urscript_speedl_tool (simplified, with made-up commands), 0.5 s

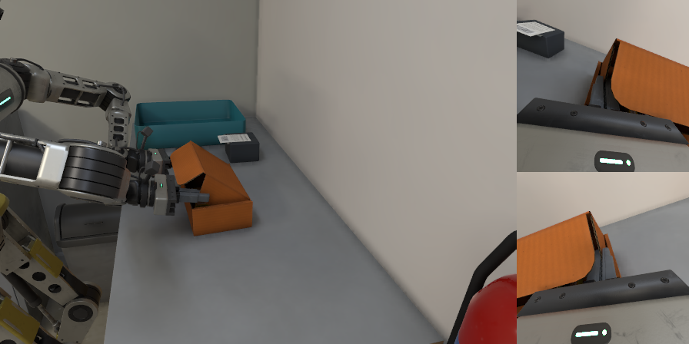R -123 459 806, 95 18 26, 25 9 -96, 2. L -186 459 1003, 92 18 35, 37 -8 -92, 2. Base. Camera 562, 1 43 90, 100 -3 0

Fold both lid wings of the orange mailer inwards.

right: speedl(in_tool([0.000, 0.002, 0.000, 0.00, 0.01, 0.01]), a=5)
right: rq_move(204)
left: speedl(in_tool([-0.002, 0.000, 0.000, 0.00, 0.00, 0.00]), a=5)
left: rq_move(255)
set_base([0.000, 0.000, 0.000])
